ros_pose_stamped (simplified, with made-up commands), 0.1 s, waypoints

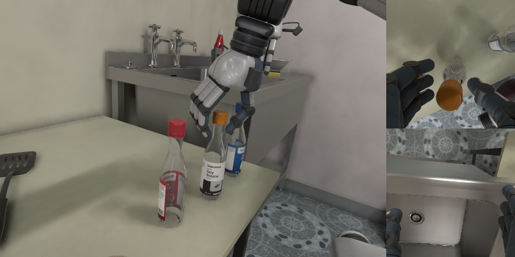R 542 -291 259, 0 0 -100, 0 100 0, 126, tips 0 -75 145, 23 74 147, 0 74 147, -23 74 147. L 555 105 158, 24 -8 -97, -69 -71 -12, 44, tips 0 32 145, 23 -29 147, 0 -30 147, -23 -29 146. Camera 429 547 296, 35 -88 -31, -91 -40 9
right_pose: {position: {x: 0.5415, y: -0.2914, z: 0.2593}, orientation: {x: 0.000, y: -1.000, z: 0.000, w: 0.000}}
right_gripper: {position: 0.1261}
right_thumb: {thumb_x: 0.0000, thumb_y: -0.0753, thumb_z: 0.1451}
right_index: {index_x: 0.0230, index_y: 0.0736, index_z: 0.1467}
right_middle: {middle_x: 0.0000, middle_y: 0.0736, middle_z: 0.1467}
right_ring: {ring_x: -0.0230, ring_y: 0.0736, ring_z: 0.1467}
left_pose: {position: {x: 0.5552, y: 0.1047, z: 0.1578}, orientation: {x: -0.917, y: 0.378, z: -0.128, w: 0.012}}
left_gripper: {position: 0.0443}
left_thumb: {thumb_x: 0.0000, thumb_y: 0.0317, thumb_z: 0.1450}
left_index: {index_x: 0.0230, index_y: -0.0295, index_z: 0.1465}
left_middle: {middle_x: 0.0000, middle_y: -0.0304, middle_z: 0.1469}
left_ring: {ring_x: -0.0230, ring_y: -0.0291, ring_z: 0.1463}

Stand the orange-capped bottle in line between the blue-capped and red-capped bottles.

right_pose: {position: {x: 0.5412, y: -0.2919, z: 0.2594}, orientation: {x: 0.000, y: -1.000, z: 0.000, w: 0.000}}
left_pose: {position: {x: 0.5552, y: 0.1044, z: 0.1648}, orientation: {x: -0.916, y: 0.379, z: -0.131, w: 0.013}}
left_gripper: {position: 0.0586}
left_thumb: {thumb_x: 0.0000, thumb_y: 0.0397, thumb_z: 0.1450}
left_index: {index_x: 0.0230, index_y: -0.0377, index_z: 0.1467}
left_middle: {middle_x: 0.0000, middle_y: -0.0384, middle_z: 0.1469}
left_ring: {ring_x: -0.0230, ring_y: -0.0376, ring_z: 0.1463}
